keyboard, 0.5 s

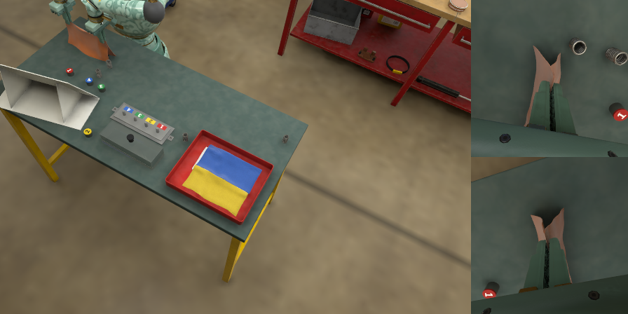R -701 1299 1515, 0 100 0, 52 0 86, 3. L -518 1298 1401, 0 100 1, -50 1 -86, 3. Base. Camera 2271, 8 85 52, 100 -9 0

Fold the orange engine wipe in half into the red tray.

R> a4 r50 s6 q2 L> r50 w1 q2
